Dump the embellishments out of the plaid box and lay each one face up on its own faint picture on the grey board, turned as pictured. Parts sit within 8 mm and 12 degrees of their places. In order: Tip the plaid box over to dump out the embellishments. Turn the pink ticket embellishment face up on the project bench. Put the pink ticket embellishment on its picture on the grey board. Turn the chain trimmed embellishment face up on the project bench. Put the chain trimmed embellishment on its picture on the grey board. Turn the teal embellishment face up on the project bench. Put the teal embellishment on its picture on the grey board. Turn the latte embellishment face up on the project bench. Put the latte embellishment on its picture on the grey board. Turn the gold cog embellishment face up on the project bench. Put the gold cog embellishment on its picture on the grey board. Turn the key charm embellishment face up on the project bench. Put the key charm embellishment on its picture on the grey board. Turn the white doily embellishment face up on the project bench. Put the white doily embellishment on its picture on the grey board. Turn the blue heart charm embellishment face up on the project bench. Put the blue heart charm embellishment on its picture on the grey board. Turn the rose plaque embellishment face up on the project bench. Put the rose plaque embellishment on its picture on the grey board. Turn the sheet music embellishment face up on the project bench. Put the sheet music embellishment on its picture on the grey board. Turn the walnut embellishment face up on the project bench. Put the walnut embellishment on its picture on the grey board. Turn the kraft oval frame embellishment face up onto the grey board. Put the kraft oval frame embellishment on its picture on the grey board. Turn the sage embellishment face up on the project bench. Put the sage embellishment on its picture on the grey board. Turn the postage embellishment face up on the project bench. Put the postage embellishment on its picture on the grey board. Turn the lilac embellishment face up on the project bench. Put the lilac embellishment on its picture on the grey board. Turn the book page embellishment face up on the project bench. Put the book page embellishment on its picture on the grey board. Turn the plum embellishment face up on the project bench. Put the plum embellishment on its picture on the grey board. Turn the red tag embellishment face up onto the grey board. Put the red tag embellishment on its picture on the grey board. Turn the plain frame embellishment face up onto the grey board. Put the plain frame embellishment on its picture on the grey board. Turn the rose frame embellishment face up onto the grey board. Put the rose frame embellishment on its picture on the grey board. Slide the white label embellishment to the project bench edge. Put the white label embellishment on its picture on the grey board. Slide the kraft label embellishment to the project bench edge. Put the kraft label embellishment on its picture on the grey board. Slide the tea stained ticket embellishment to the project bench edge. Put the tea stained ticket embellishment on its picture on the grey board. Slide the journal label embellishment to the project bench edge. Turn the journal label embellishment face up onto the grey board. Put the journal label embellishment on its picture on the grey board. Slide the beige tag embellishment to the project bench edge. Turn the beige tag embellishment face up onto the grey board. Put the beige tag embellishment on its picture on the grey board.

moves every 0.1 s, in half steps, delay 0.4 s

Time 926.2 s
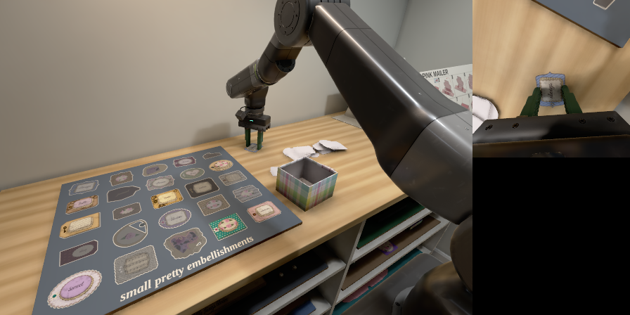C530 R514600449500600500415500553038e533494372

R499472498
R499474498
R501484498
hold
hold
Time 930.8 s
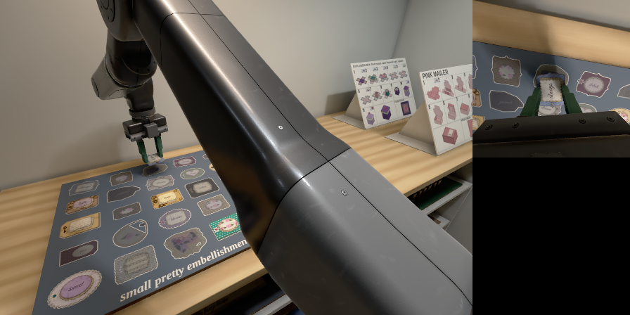C530 R430587405500600500579500562038e474489333

R424500462500596500500
R426502462501596502500
R426506462501596502500
R426512462500594500500
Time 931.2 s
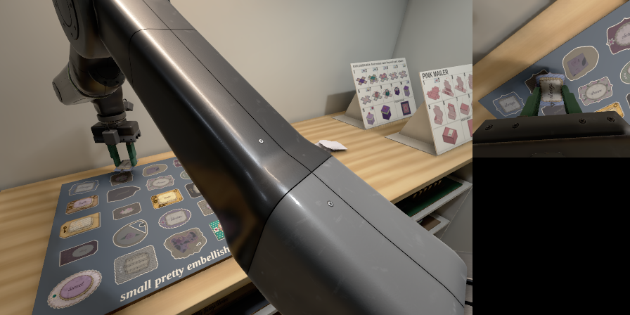C530 R410587395501600500599499484038e463495326

R433522466500586500500
R457532478501558502500
R480538489501528502500
R497528497499512502500
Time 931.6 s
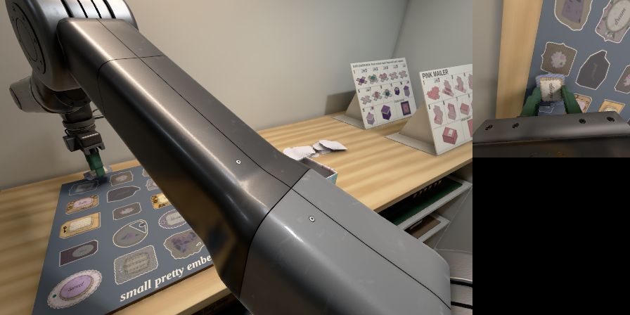C530 R393589387501600500563500422038e454504322

R501514498500504500508
R504504499500500500500
hold
hold
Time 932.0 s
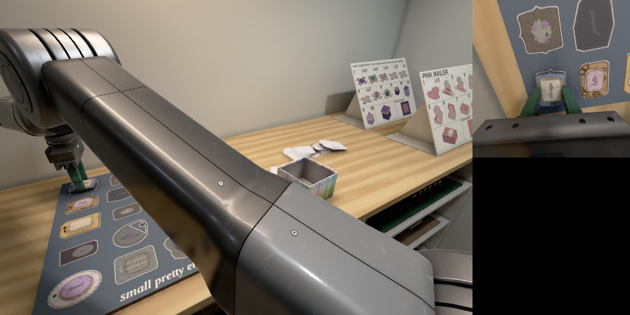C530 R387596384500600500538500407038e450511321

hold
hold
hold
hold
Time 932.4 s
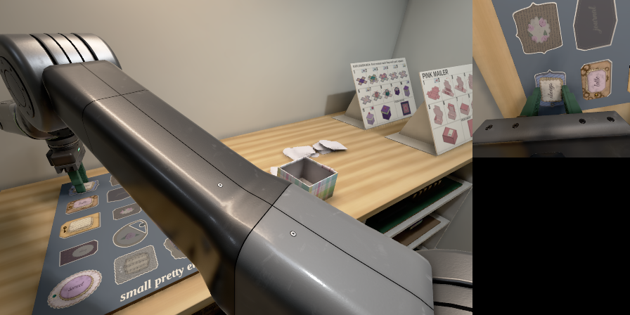C530 R387598384500600499537499407038e449512321

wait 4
R504496501
hold
hold
hold
R501488498
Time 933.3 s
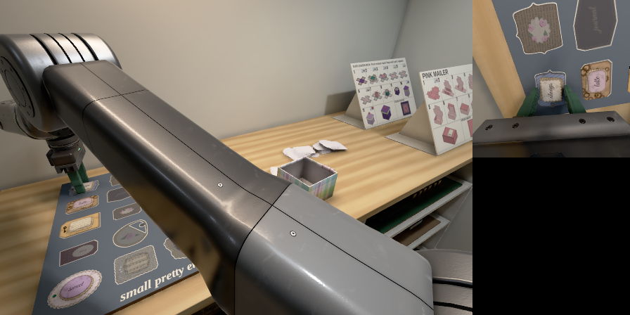C530 R387598384500600499537499407046e449512321

R502478499
R502474499
R504478499
hold
R502494499
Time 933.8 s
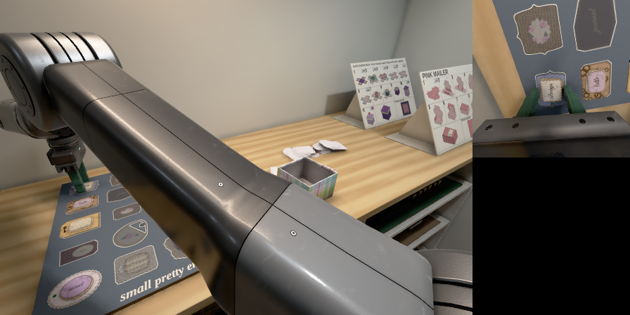C530 R387597384500600499537499407046e450511321

hold
hold
B500499500
B500491500
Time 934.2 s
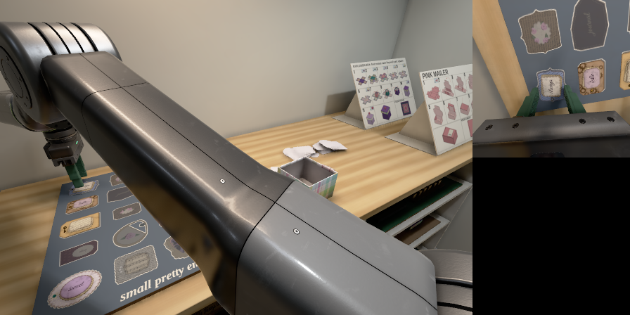C530 R387593384500600499537499407046e450509321

B501476500
B501461500
B501451500
B501448500
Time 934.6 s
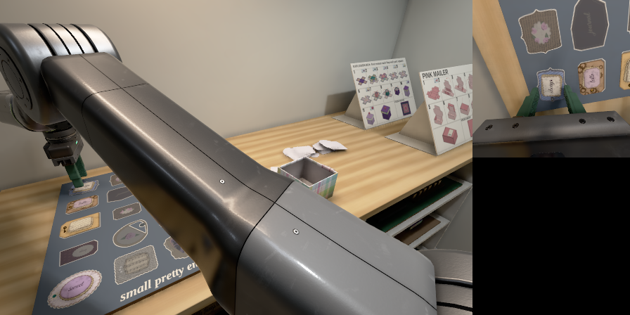C530 R387592384500600499537499407046e451509321

B501451500
B501460500
B501473500
B501489500
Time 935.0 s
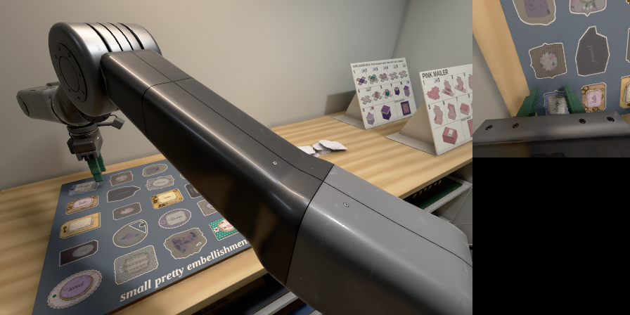C530 R403592394500600499537499407046e469509332

hold
hold
hold
hold
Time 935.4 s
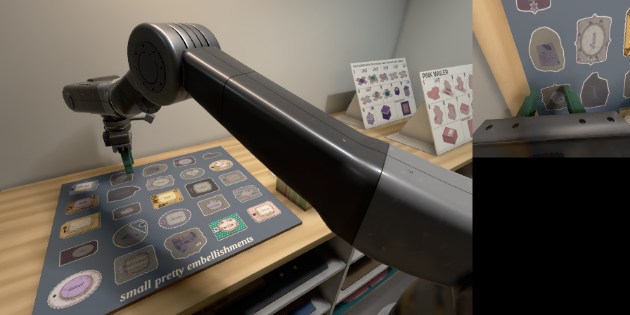C530 R417592402500600499537499407046e480509338

hold
hold
hold
R513488501500490500500
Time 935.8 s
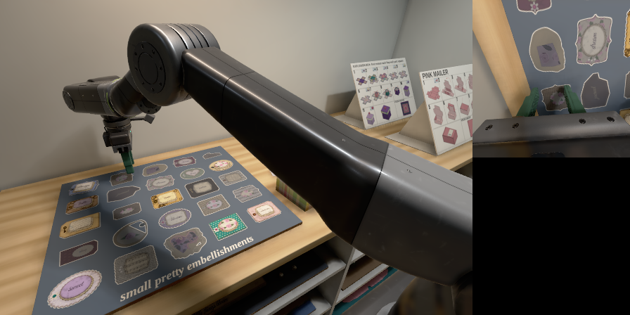C530 R415592401500600499537499407046e479509338

R525478502501476498540
R551476505505452495500
R574480507506430492500
R589482509508416492500
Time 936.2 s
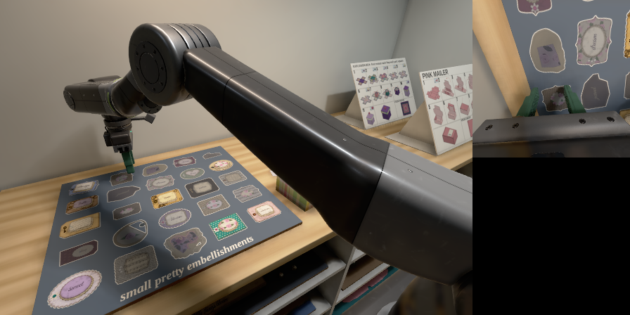C530 R417592401500600499540499408046e480508338

R596488510509408494500
R596492510511404495500
R596494512512404497500
R596494510512406497500
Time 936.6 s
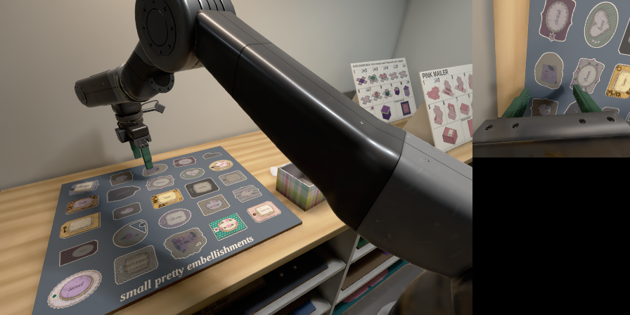C530 R428588403504600504573500432086e484498337

R596494510512406499500
R596494510513406503500
R594494510512410505500
R587494510510414506500
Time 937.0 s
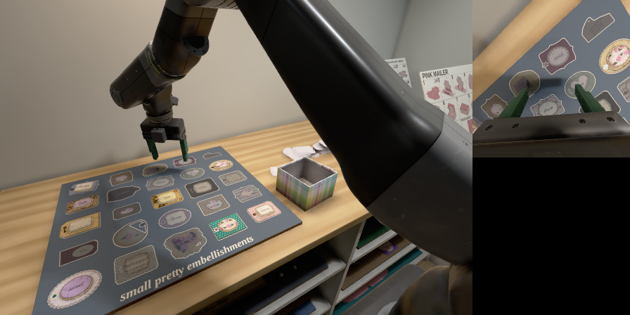C530 R449587405500599515600500498086e496481335

R581496509508418506500
R579496508506420507500
R577496508504422507500
R576496507502422508500
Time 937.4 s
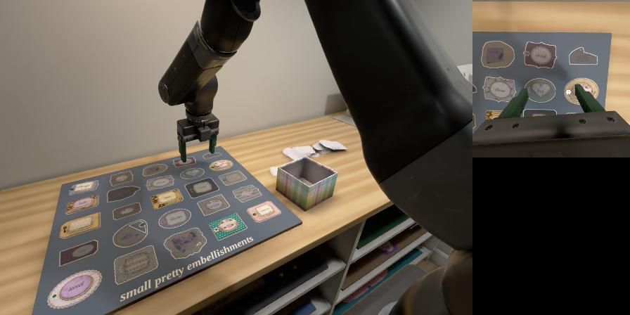C530 R472585408482597518572500569086e514467336

R581496507501418510500
R587496510501412512500
R592494511499406513500
R593496508497404511500
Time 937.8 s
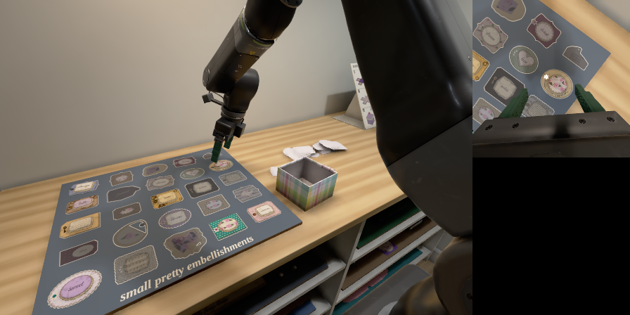C530 R489585410469595506521500598086e527464342

R593496508494404510500
R595498508492404508500
R593500508489406507500
R588506505491412505500
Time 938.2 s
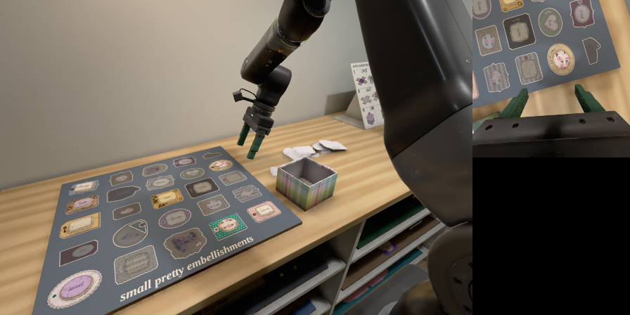C530 R509584413464591481453500588086e539469353

R560526484495442503500
R530546459498478501500
R513544455
R507530465
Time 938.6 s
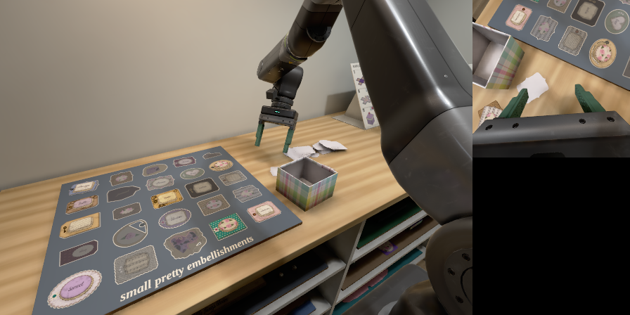C530 R528584415479588457410500543086e542478362

R503516481
hold
hold
hold
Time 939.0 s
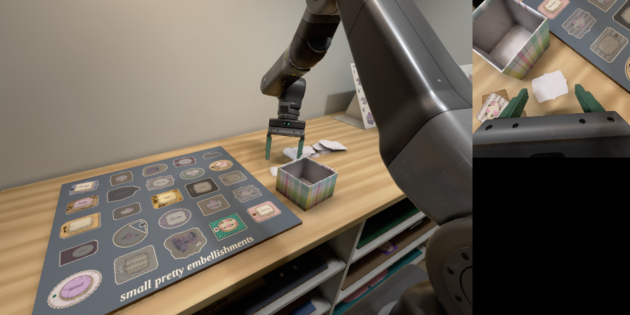C530 R535593408486587452404500527086e543482365

hold
R497500497
hold
R497500497
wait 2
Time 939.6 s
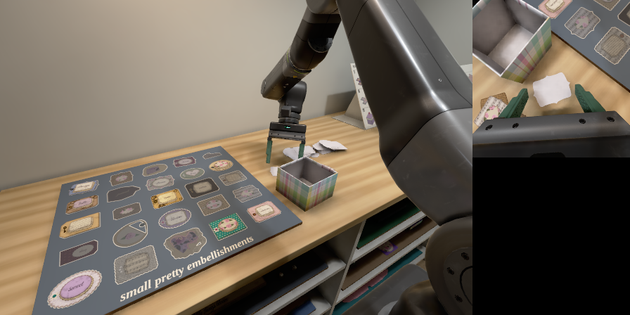C530 R535594406487587452404500527086e543481365

R497510490
R497520482
R496520486
R498512494500500500500
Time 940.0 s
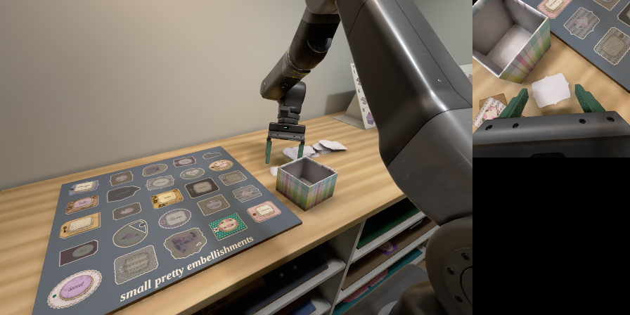C530 R534595406487587452404500527086e543481365

R499506498
hold
hold
R499500498500500500497
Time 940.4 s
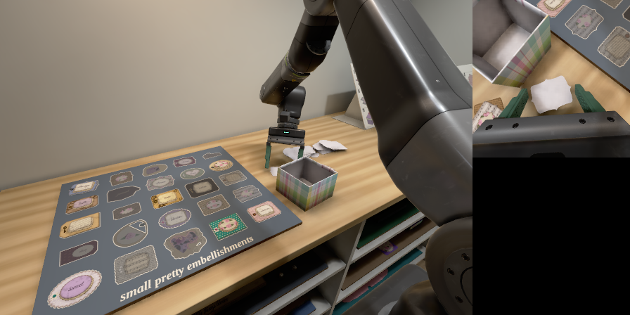C530 R534598404487587452404500527086e542483365

hold
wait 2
R501500498500500500497
hold
R499500498500500500497
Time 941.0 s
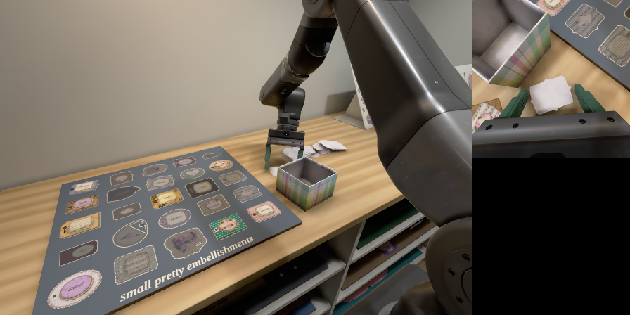C530 R534599404487586452404500527083e542483366

hold
R500498500502500499497
R496494507
R493486514500500500500
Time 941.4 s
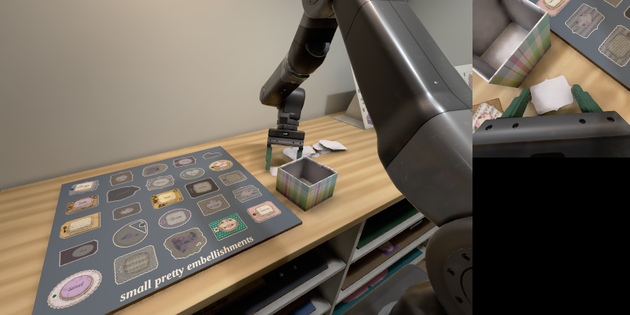C530 R534599404487586451404500527079e542483366

R493476514
R496470509
R497478503
hold
R499498498
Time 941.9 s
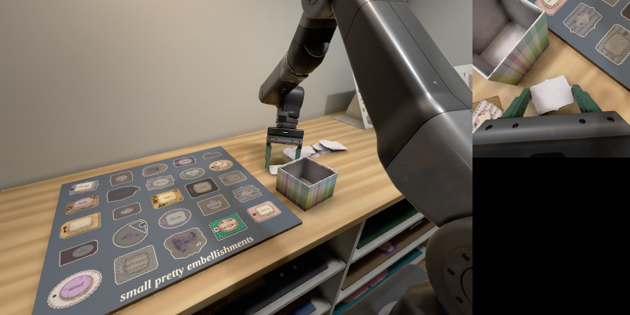C530 R533597406487587452404500527078e542483366

hold
R499496498502500499496
R499484502506500498508
R498472509515502496500
